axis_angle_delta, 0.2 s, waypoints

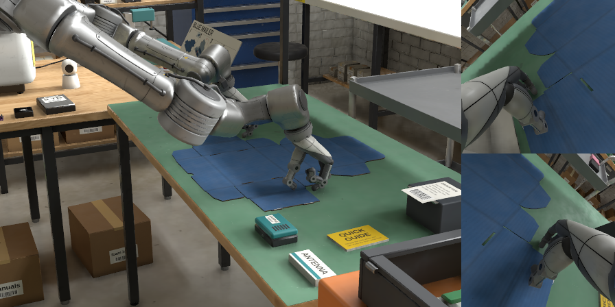R 707 -215 789, -25 0 -97, 97 0 -25, 26, tips 15 20 122, 17 79 122, 7 47 80, -11 44 71. L 707 218 790, -26 0 -97, -97 0 26, 27, tips 15 -21 122, 17 -80 123, 6 -47 80, -11 -43 71. Base. Camera -53 -1641 1477, 35 87 -35, 93 -38 -2

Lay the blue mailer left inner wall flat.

right position: -0.1 0.0 -0.2; rotation: -0.06 0.99 0.12 0.3; gripper: 2.8; thumb: 0.0 -0.1 0.0; index: -0.1 0.2 0.2; middle: 0.1 0.0 0.0; ring: 0.0 0.0 0.0
left position: 0.0 0.0 -0.1; rotation: 0.17 0.98 0.14 0.1; gripper: 2.7; thumb: 0.0 0.0 0.0; index: 0.0 -0.1 0.1; middle: 0.0 0.0 0.0; ring: 0.0 0.0 -0.1
base: 0.0 0.0 0.0
